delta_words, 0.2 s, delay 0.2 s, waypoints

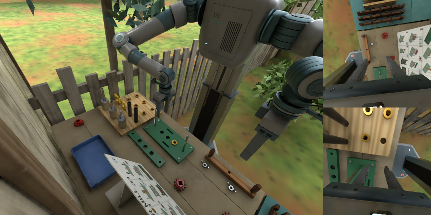R 58 634 670, 0 100 -1, 74 0 68, 55. L 321 388 273, 0 100 1, -74 0 -68, 70. Base. Camera 683, 6 66 75, 100 -9 0

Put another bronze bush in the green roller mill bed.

R left 36 up 3 away 54 tipaway 0 L right 0 tipaway 0 B500500500
